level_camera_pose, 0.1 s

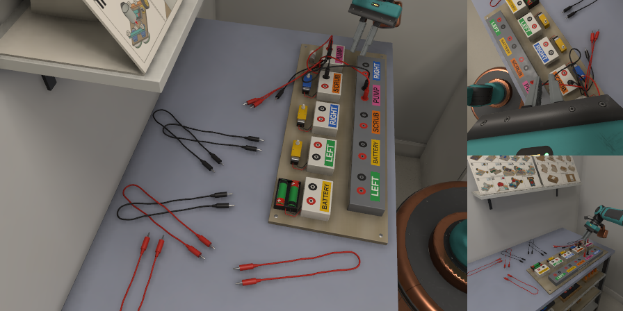R 312 683 884, -30 82 -48, -85 0 52, 15. Camera 852, 0 78 63, 100 0 0
R578671471470582452415500552015

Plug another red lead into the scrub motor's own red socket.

R567670470494589455401500512015
